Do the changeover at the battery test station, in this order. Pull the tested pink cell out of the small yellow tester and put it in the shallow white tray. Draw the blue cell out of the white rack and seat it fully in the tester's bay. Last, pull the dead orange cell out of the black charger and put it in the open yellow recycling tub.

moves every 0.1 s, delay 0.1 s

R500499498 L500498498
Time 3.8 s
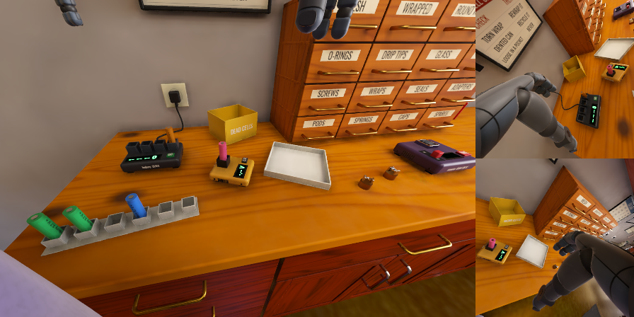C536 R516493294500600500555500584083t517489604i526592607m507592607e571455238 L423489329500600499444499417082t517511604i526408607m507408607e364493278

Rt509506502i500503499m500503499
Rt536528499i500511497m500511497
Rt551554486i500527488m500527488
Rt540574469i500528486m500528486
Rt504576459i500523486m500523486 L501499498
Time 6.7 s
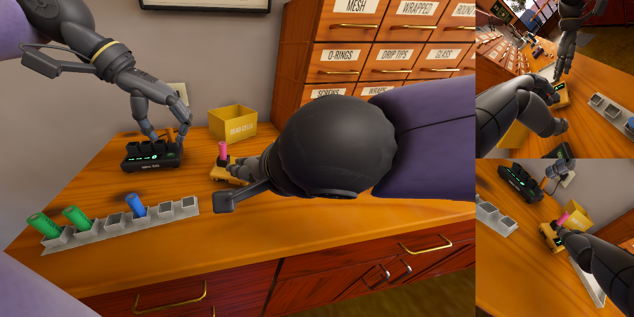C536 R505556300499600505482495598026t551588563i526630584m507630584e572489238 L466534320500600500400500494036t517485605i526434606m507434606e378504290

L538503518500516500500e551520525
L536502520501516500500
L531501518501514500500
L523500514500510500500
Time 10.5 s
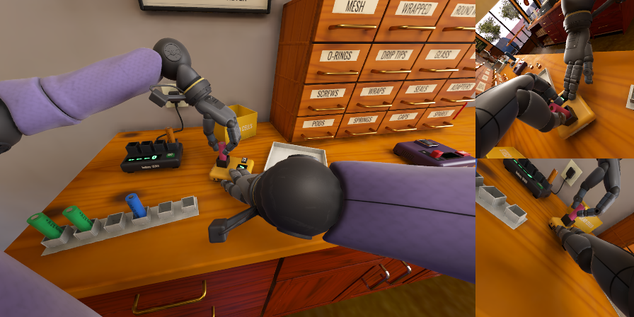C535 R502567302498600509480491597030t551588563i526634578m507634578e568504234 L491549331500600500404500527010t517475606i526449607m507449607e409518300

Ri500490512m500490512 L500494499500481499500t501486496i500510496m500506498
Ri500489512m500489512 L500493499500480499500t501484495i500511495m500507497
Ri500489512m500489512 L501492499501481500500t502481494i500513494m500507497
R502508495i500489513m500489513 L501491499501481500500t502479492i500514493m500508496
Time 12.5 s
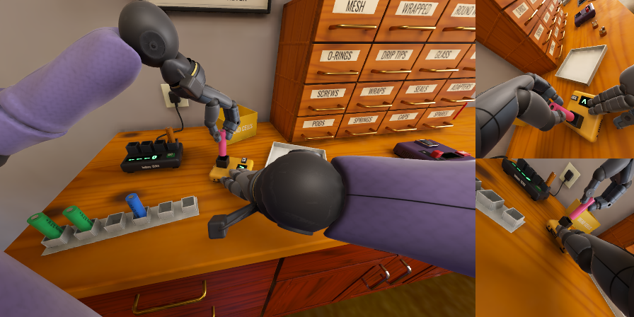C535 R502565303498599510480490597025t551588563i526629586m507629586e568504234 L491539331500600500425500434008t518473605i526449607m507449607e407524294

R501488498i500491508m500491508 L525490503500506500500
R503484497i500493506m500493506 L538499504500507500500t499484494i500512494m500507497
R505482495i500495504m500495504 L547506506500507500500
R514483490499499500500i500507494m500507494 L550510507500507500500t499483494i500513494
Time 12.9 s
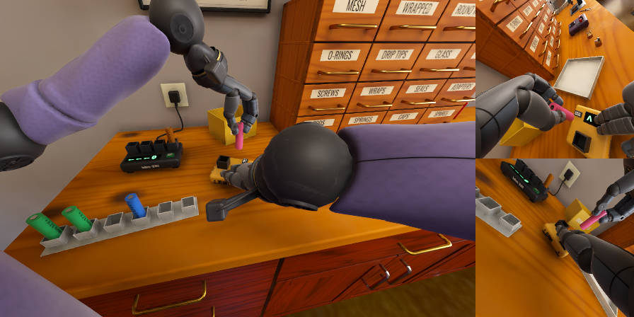C536 R503560302499600506480494598016t551588563i526620595m507620595e569499236 L504537333500600500419500441008t518473605i526449607m507449607e417522298

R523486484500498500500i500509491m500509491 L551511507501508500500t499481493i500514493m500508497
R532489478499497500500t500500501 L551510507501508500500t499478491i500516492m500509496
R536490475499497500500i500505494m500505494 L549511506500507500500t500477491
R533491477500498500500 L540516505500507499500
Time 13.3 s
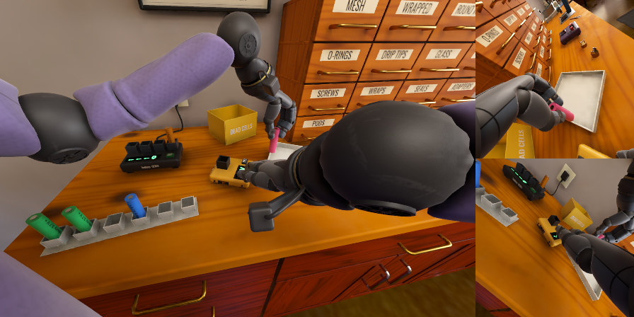C536 R513555295499600505477495597024t552588563i526627587m507627587e579494231 L526542336499600500413499451008t518473605i526449606m507449606e436521300

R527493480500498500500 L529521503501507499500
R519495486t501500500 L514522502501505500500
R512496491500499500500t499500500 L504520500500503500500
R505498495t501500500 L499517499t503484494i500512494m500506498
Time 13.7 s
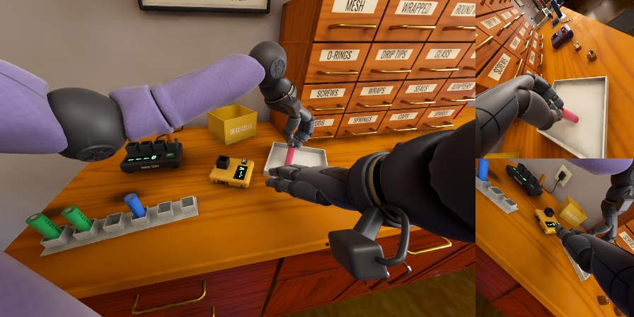C535 R524552288499600505474494596026t552588564i526630585m507630585e591491222 L537550337500600501409500459000t514467604i526453605m507453605e448519300

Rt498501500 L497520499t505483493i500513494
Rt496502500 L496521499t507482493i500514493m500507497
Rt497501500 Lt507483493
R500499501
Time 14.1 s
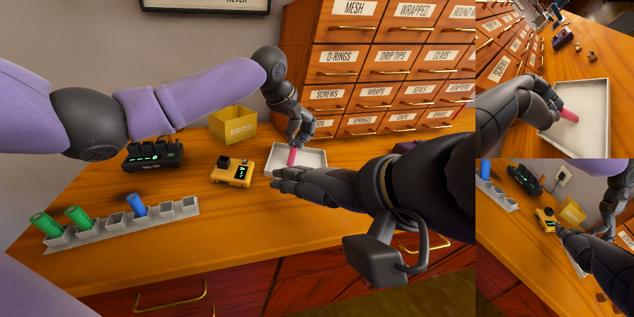C535 R525553288499600505474494596026t552588564i526630585m507630585e593490222 L538550338502600502409503459000t511466603i526453605m507453605e449519300

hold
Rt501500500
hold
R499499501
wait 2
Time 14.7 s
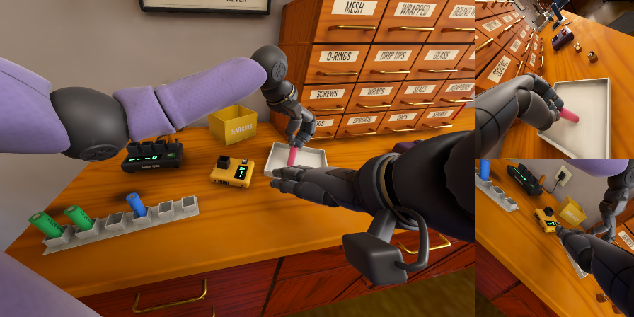C535 R525552288499600505474495596026t552588564i526630585m507630585e592490222 L538550339502600502409503459000t511466603i526453605m507453605e450519300

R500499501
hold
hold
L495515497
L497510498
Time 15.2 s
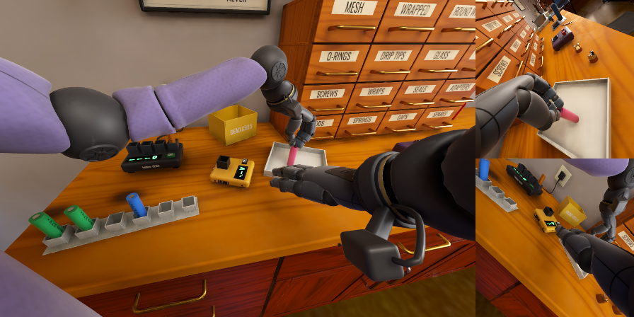C535 R525552288499600505474495596026t552588564i526630585m507630585e592490222 L538550339502600502409502459000t511466603i526453605m507453605e449519300

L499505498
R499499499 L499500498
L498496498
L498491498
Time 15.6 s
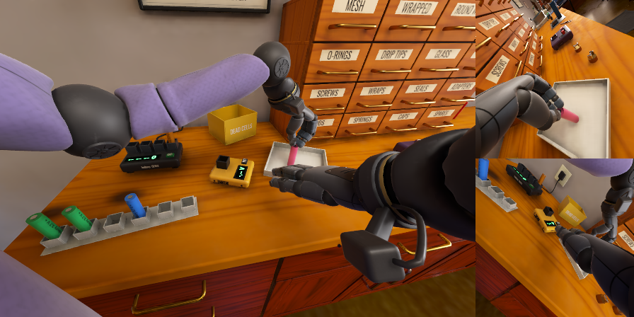C536 R525552288499600505474495596026t552588564i526630585m507630585e592490221 L538550338500600500409500459000t512467604i526454605m507454605e450518299

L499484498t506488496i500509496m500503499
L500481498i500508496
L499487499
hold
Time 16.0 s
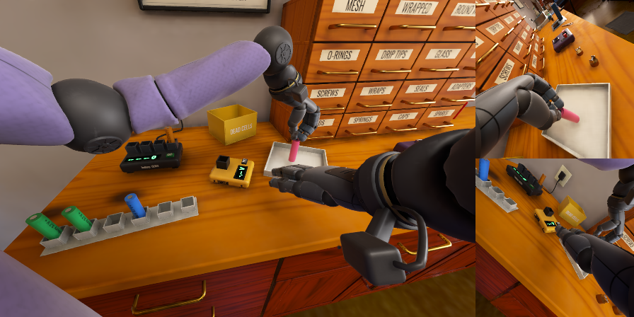C536 R524552288499600505474495596026t552588564i526630585m507630585e592490221 L538544337500600500409500459000t513467604i526454605m507454605e450517300

hold
hold
L500503499
L500508499
L500511498
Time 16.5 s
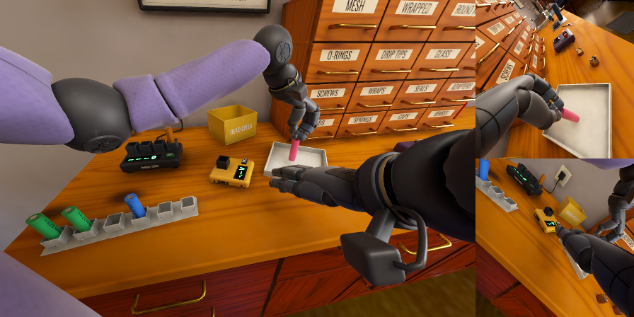C536 R525552288499600505474495596026t552588564i526630585m507630585e592490221 L538545338500600500409500459000t513467604i526454605m507454605e450517301

L499510499
L499508499
L499505499
L500502498
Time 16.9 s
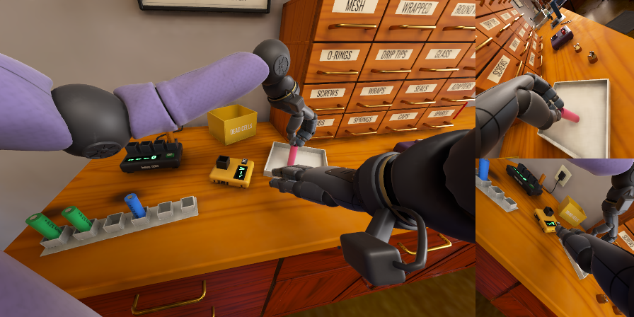C536 R525552288499600505474495596026t552588564i526630585m507630585e592490221 L538549338500600500409500459000t513467604i526454605m507454605e450518300

hold
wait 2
Lt505491497i500506497m500501499
L499499499t505502500i500496500m500493501
L499498499t504515502i500484501m500485501
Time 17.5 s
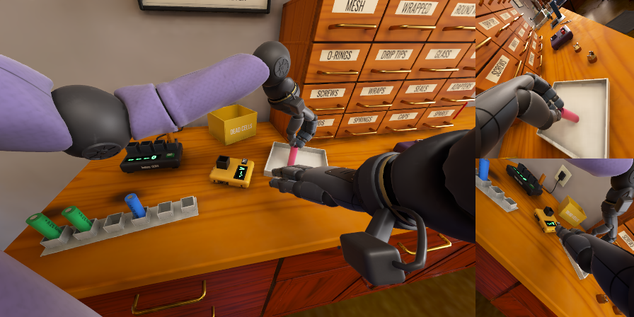C536 R525552288499600505474495596026t552588564i526630585m507630585e592490221 L538550338500600500409500459000t513467604i526453605m507453605e450519299

L499497499t503519502i500483501m500481501
L500495499t501520501i500485500
L499491499t501515500i500492500
L497484498500504500500t500505500
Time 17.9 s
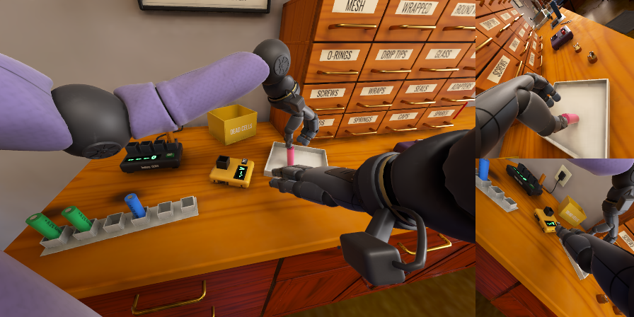C536 R525552288499600505474495596026t552588564i526630585m507630585e592490221 L538549337500600500409500459034t517485606i526435606m507435606e450518299

L493480496500509500500t500499500
L483483490500513500500t500497500
L471489484500515500500
L462495480500517500500
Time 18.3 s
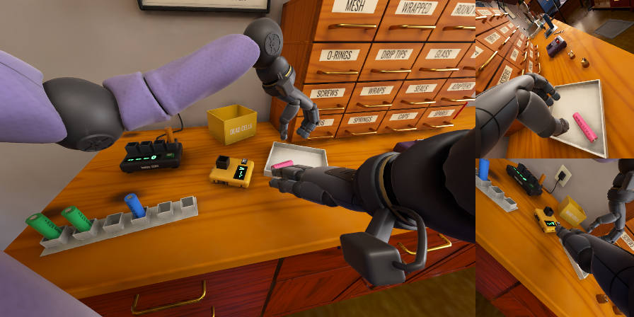C536 R524552288499600505474495596026t552588564i526630585m507630585e592490221 L533542335500600500404500473037t517487605i526434606m507434606e446517302

L458499478500518500500
L456501477499518500500
L457501477499518500500
L457500477500518500500
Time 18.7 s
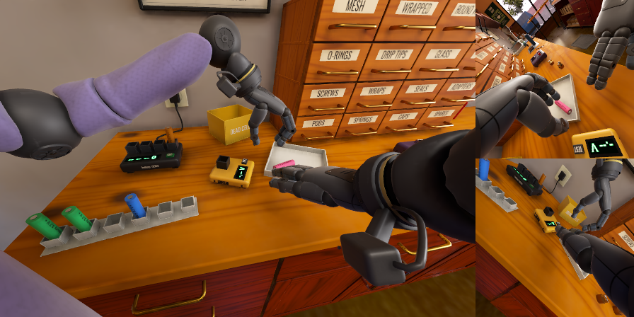C536 R525552288499600505474495596026t552588564i526630585m507630585e592490221 L515542326500600500400500499037t517486605i526434606m507434606e429520302

L457500478500517500500
L457501478499517501500
L457501477499518501500
L458500477500518500500
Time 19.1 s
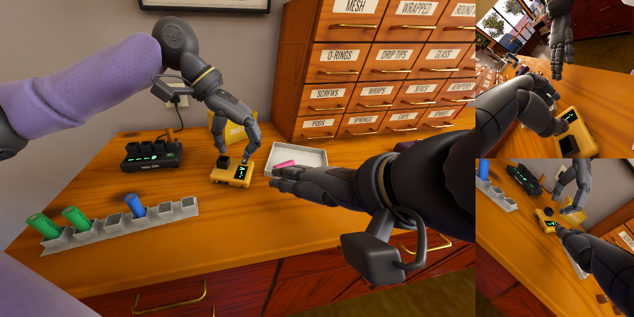C536 R525552288499600505474495596026t552588564i526630585m507630585e592490221 L496543317500600500403500525037t517486605i526434606m507434606e411520299

L458500477500517500500
L458501478500517501500
L457501478500518501500
L457501478499518500500
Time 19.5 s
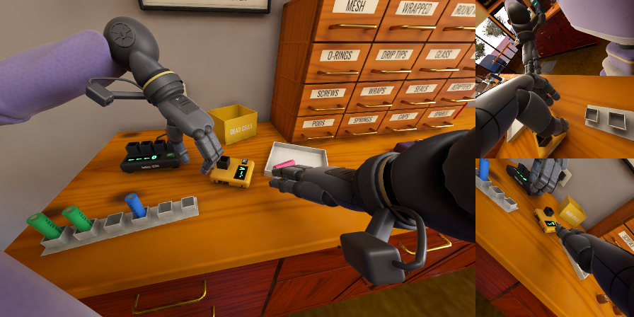C536 R525552288499600505474495596026t552588564i526630585m507630585e592490221 L477543309500600501413500550037t517486605i526434606m507434606e395515295

L458501478499517500500
L461501479500516501500
L466500481500514501500
L475500486500511501500
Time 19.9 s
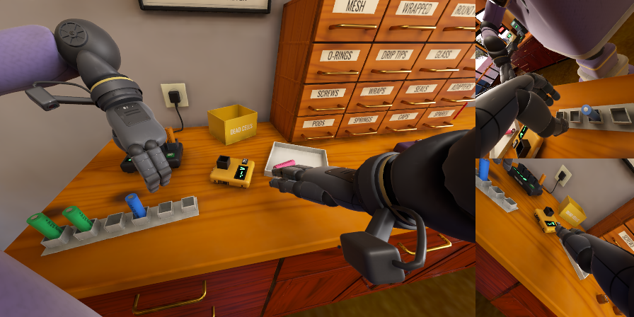C535 R525552288499600505474495596026t552588564i526630585m507630585e592490221 L459544300500600500428500570037t517486605i526434606m507434606e380506290

L484500491500507500500
L493499495500503500500
hold
hold
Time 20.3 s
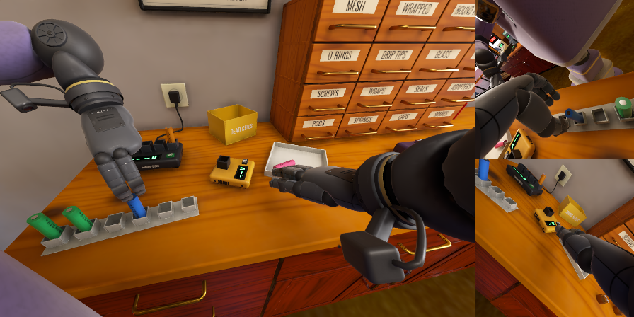C535 R525552288499600505474495596026t552588564i526630585m507630585e592490221 L453544297500600500435500576037t517486605i526434606m507434606e374499288

hold
L497507497t500495500i500505500m500505500
L495516495
L496520495i500505500m500505500
L498520497t500496500i500505500m500505500
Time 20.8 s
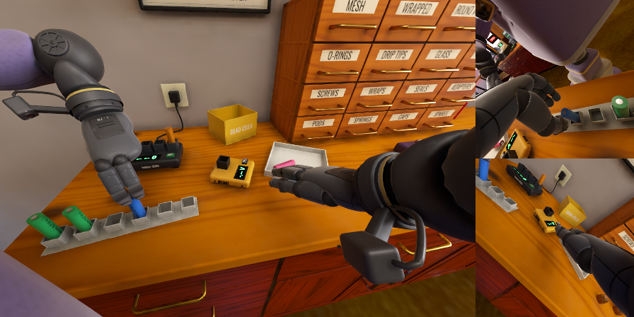C536 R525552288499600505474495596026t552588564i526630585m507630585e592490221 L452548297500600500435500576030t517483605i526437606m507437606e373499287

L500517498t500496500i500505500m500505500
L500512499i500505500m500505500
L500506498t500496500i500505500m500505500
L500501498t500496500i500505500m500505500
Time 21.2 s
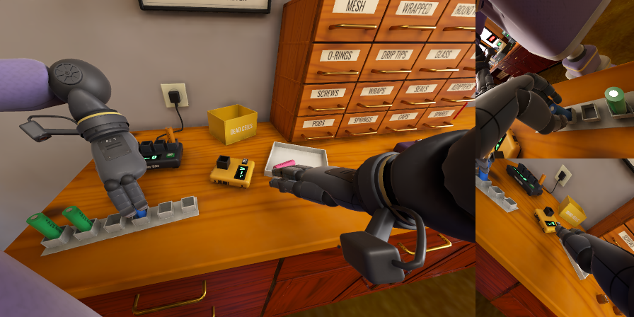C536 R525552288499600505474495596026t552588564i526630585m507630585e592490221 L451556296501600500435501576021t517479606i526443606m507443606e374503286

Lt499496500i500505500m500505500
Lt499496500i500505500m500505500
Lt499500500i500505500m500499500
Li500505500m500499500
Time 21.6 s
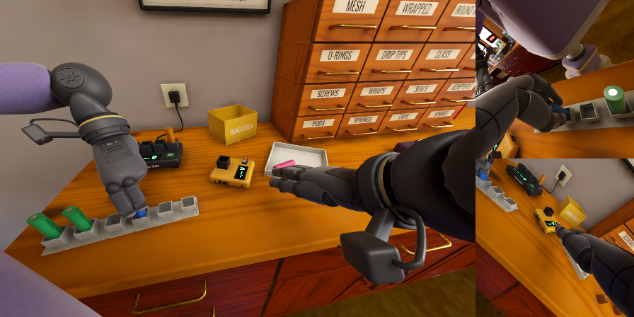C535 R525552288499600505474495596026t552588564i526630585m507630585e592490221 L451556296500600500435500576012t517476606i526448607m507448607e374503285

Li500506500
hold
hold
Li500506499
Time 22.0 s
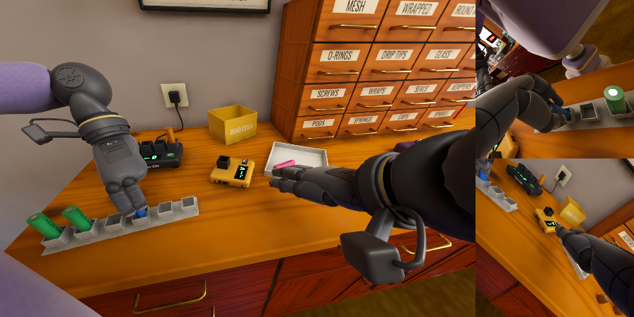C535 R525552288499600505474495596026t552588564i526630585m507630585e592490221 L451556296500600500435500576013t517478606i526449607m507449607e374503285

Lt501493499i500505498m500503499
Lt501483495i500511495m500506497
L500497499t502475491i500516492m500509496
L500494499t502474490i500517491m500510496
L500488499t501482494i500513494m500507497
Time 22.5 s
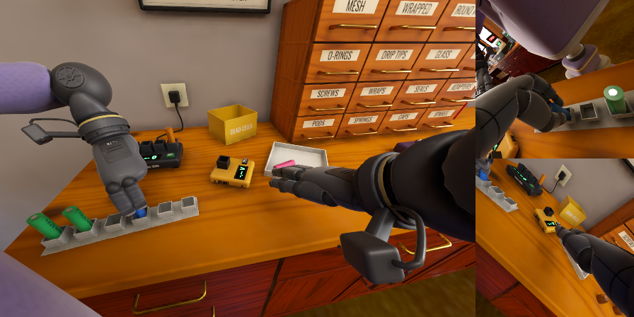C536 R525552288499600505474495596026t552588564i526630585m507630585e592490221 L451556296500600500435500576008t517475605i526451607m507451607e374503285

L501484498t500484495i500512494
L501483498t500483495
L500486498
L500491498
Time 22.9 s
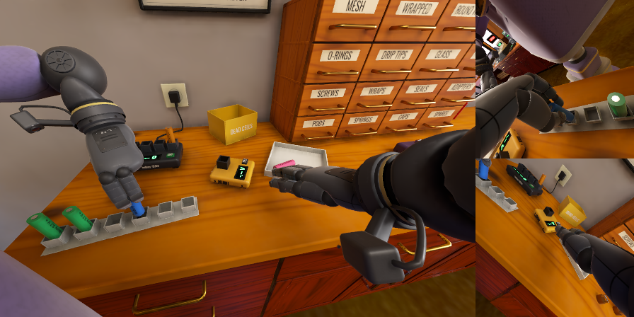C535 R525552288499600505474495596026t552588564i526630585m507630585e592490221 L451551296500600500435500576008t518475605i526451607m507451607e373500287

hold
hold
hold
hold
L507493505500497500500
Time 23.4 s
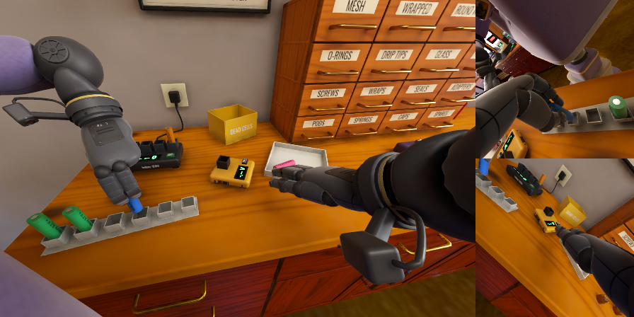C536 R525552288499600505474495596026t552588564i526630585m507630585e592490221 L451549296500600500435500576008t518475606i526451607m507451607e373499287

L514487511500492500500
L522483517500487500500
L527481522500484500500t499483494
L529482525500483500500
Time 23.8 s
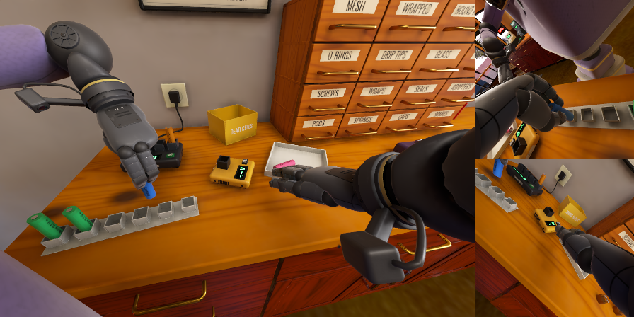C535 R525552288499600505474495596026t552588564i526630585m507630585e592490221 L459544302500600500425500566008t518475606i526451607m507451607e376503289

L530484525500483499500
L531488525501483499500
L531491526501482500500
L530494527501482500500
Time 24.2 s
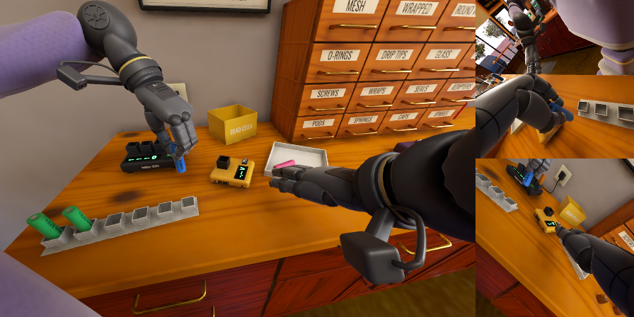C536 R525552288499600505474495596026t552588564i526630585m507630585e592490221 L472538314500600500410500544008t518475605i526451607m507451607e387509295

L530497528501483499500t499481493i500514493
L529501526500484499500t498482494i500513494
L526503523500485500500t499480493i500514493m500508497
L519503517501489500500t499477491i500516491m500509496
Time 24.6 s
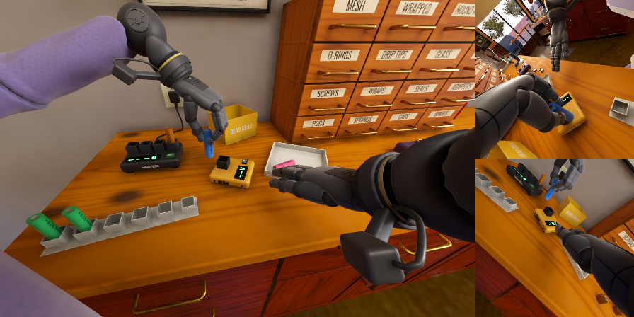C536 R525552288499600505474495596026t552588564i526630585m507630585e592490221 L485538326501600500402501520008t517475605i526451607m507451607e399513300

L512502510501493500500t500476491i500517491
L506500504t499479492i500515492m500508496
Lt498484495i500512494m500506497
L500498499
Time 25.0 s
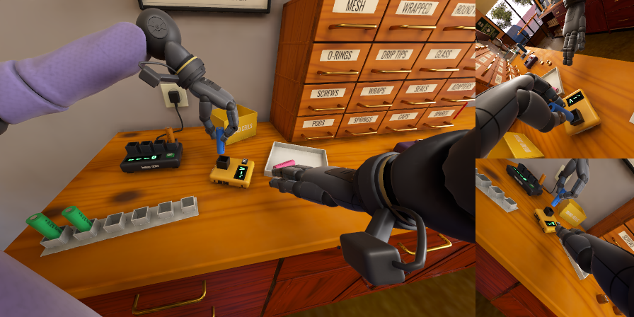C536 R525552288499600505474495596026t552588564i526630585m507630585e592490221 L490539330500600500401500511008t517475605i526451607m507451607e405515301

hold
hold
L502503497t499479493i500514493m500508497
L504507496t499478492i500515492
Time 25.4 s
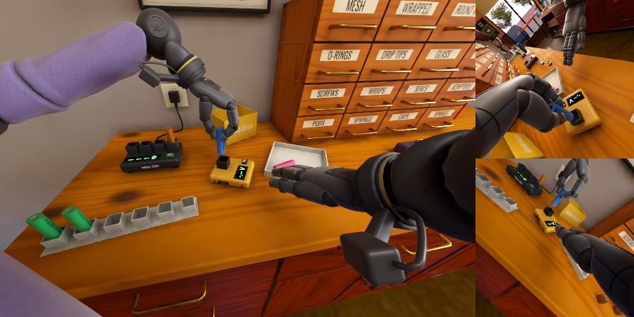C536 R525552288499600505474495596026t552588564i526630585m507630585e592490221 L490539330500600500401500512008t517475606i526451607m507451607e405515301

L503508496m500508496
L501507498
L500506499
L500505499
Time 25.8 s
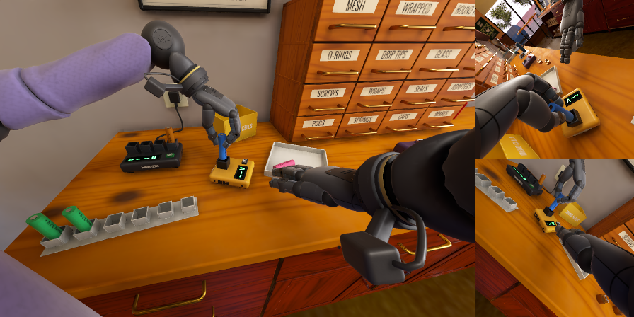C536 R525552288499600505474495596026t552588564i526630585m507630585e592490221 L491543329500600500401500512008t517475605i526451607m507451607e406516300

L500505498
L500506498t499477491i500516491
Lt500474489i500518490m500509496
Lt500471487i500520488m500511495
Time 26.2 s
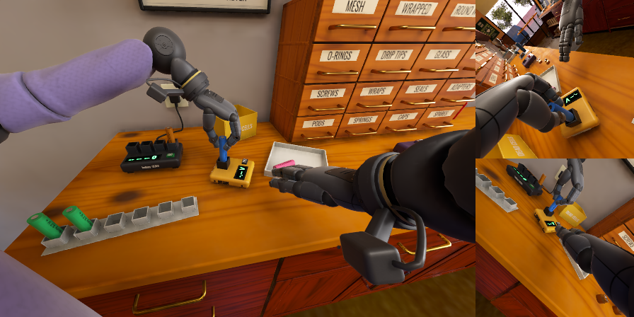C535 R525552288499600505474495596026t552588564i526630585m507630585e592490221 L491545329501600501401501511008t517475605i526451606m507451606e406517300

Lt501470487
hold
Lt500477491i500516491m500508496
L499502499t500492498i500506498m500503499
L499500499t500501500i500499500m500499500
L499499498t500503500i500497500m500497500
L499497498t500505500i500495500m500495500
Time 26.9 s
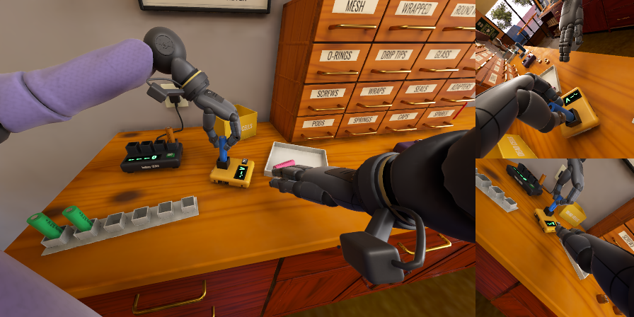C535 R525552288499600505474495596026t552588564i526630585m507630585e592490221 L491545329501600500401501512009t518476605i526450607m507450607e406517300

L499492498t499509500i500487500m500489500
L500485499t499507500m500487499
L500481499t500502500i500493500m500492500
L500480499t500498500m500498500
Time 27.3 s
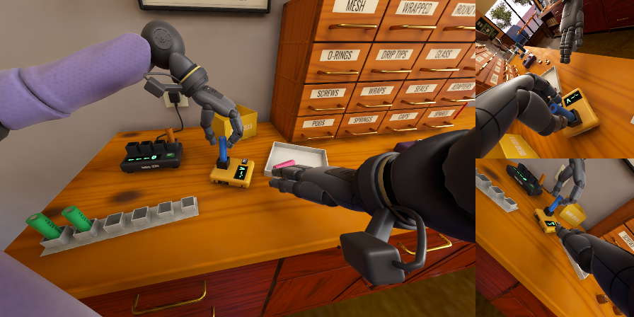C536 R525552288499600505474495596026t552588564i526630585m507630585e592490221 L491542329500600500401500512027t517483605i526440607m507440607e406516301

L500483498i500501500m500501500
L501488498
L500493498
L500497499
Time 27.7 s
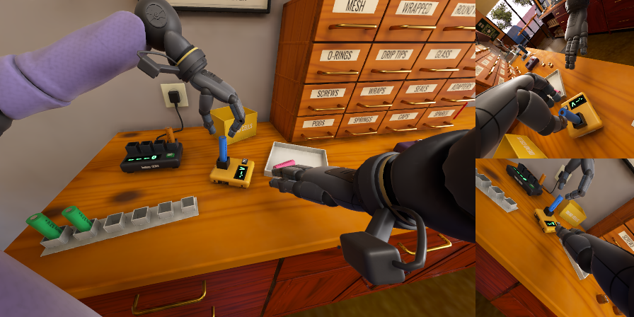C536 R525552288499600505474495596026t552588564i526630585m507630585e592490221 L491536329500600501401500512027t517481605i526438607m507438607e406514302

hold
hold
hold
L501499498t500496500i500505500m500505500
L502500499
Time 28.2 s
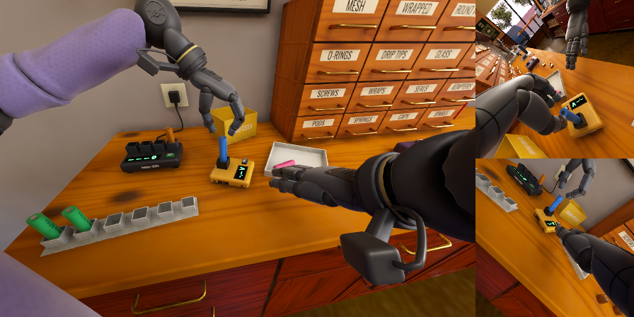C536 R525552288499600505474495596026t552588564i526630585m507630585e592490221 L491535329500600500401500512027t517481605i526438607m507438607e407513303

L502501499t500496500i500505500m500505500
Lt500496500i500505500m500505500
L500500498i500505500m500505500
Lt500497500i500505500m500505500
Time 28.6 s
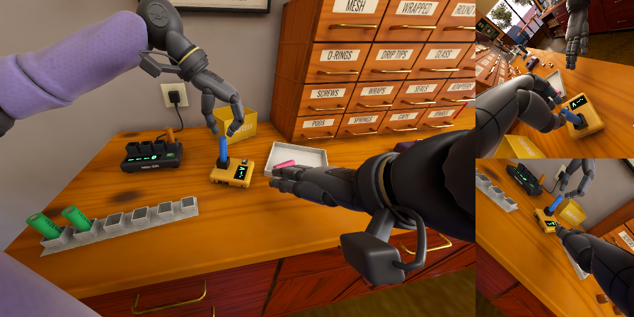C536 R525552288499600505474495596026t552588564i526630585m507630585e592490221 L492536329500600500401500512015t517476606i526445607m507445607e407514303

L500500499t500496500i500505500m500505500
Lt500496500i500505500m500505500
L500500499t500496500i500505500m500505500
L500500498t500496500i500505500m500505500
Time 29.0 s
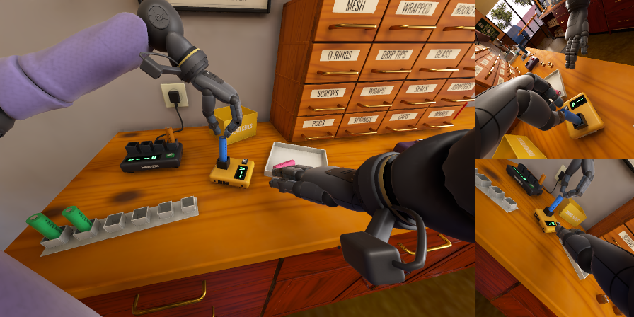C536 R525552288499600505474495596026t552588564i526630585m507630585e592490221 L492536329500600500401500512005t517472606i526451607m507451607e407514302

L499502498t499496500i500504500m500504500
L499505498t499495500
L499509499t500495500
L499512498t500497500
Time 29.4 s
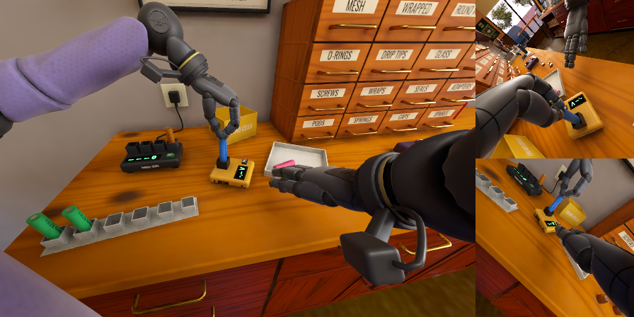C535 R525552288499600505474495596026t552588564i526630585m507630585e592490221 L492538329501600501401501512000t516468606i526456606m507456606e407514302

L498517498499500501500t501492497i500505498m500502499
L497520499t501491497
L496522499t501491496m500502499
L496522498t501492497i500505498
